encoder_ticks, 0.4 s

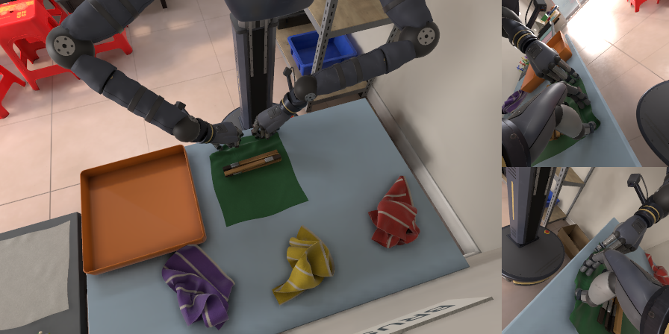R joints 55 66 -101 108 106 -40 -84, 312 -222 19, -1 2 -100, -25 97 3, 35, tips 15 22 124, 24 72 125, 6 72 125, -10 41 66, -21 39 59. L joints 56 21 -106 105 46 -36 7, 304 -79 15, -1 -2 -100, 0 100 -2, 36, tips 15 -21 124, 24 -72 125, 6 -72 125, -10 -40 66, -22 -39 59. Torso joints 766. Base. Camera 829 -262 847, -44 10 -89, 28 96 -3
2673,2794,897,3282,3259,1598,1092,35,15,22,124,24,72,125,6,72,125,-10,41,66,-21,39,59,2680,2287,845,3243,2568,1636,2130,36,15,-21,124,24,-72,125,6,-72,125,-10,-40,66,-22,-39,59,766,0,0,2048

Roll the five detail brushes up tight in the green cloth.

2668,2791,897,3276,3260,1601,1087,32,15,25,124,24,70,125,6,69,125,-10,41,66,-21,39,60,2677,2287,843,3237,2568,1641,2127,32,15,-25,124,24,-69,125,6,-69,125,-10,-40,66,-21,-39,59,765,0,0,2048
